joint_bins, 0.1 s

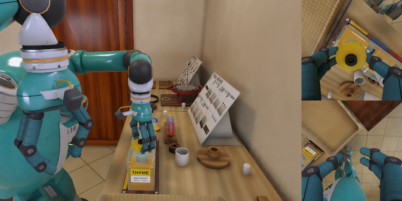R joints 73 121 -38 116 122 -100 155, 303 -430 337, 1 -1 -100, -64 -77 0, 32, tips 0 -25 145, 12 24 146, -12 24 146. L joints 109 15 -71 79 -86 93 -152, 410 -131 182, 0 0 -100, -52 85 0, 49, tips 0 33 145, 12 -33 146, -12 -33 146. Torso joints 461. Base. Camera 461 -728 544, -3 94 -34, 100 3 0

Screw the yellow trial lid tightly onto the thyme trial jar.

128 128 128 128 128 128 128 64 128 128 128 128 128 128 128 128 128 128 128 128 128 128 128 132 68 128 128 128 128 128 128 128 128 128 128 128 128 128
